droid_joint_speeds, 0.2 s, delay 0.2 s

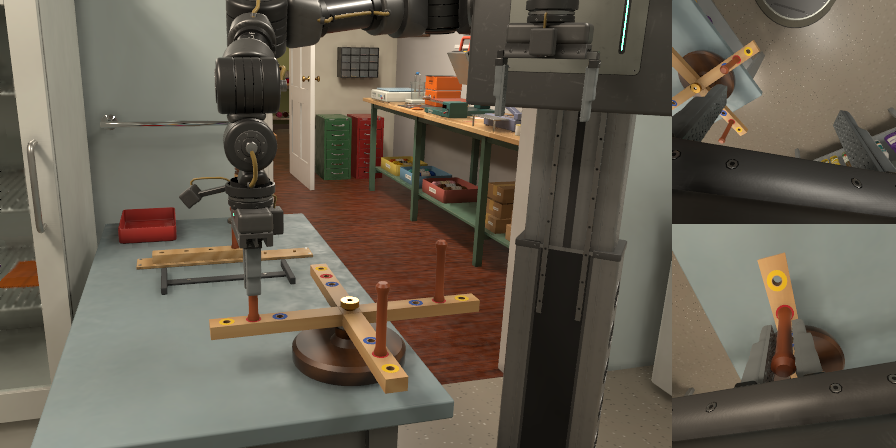R joints 83 35 -107 76 -68 -1 -3, 575 -336 962, 0 0 -100, -71 -70 0, 18. L joints 127 -3 -102 128 -56 21 -137, 317 0 1215, 0 0 -100, 0 100 0, 110. Torso joints 898. Base. Camera 1265 197 1300, -84 -48 -27, -50 87 1

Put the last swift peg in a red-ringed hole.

[0.05, 0.02, 0.02, 0.06, -0.05, 0.00, 0.03, 0.67, 0.00, 0.00, 0.00, 0.01, 0.00, 0.00, 0.01, 0.00, 0.000, 0.000, 0.000, 0.00]
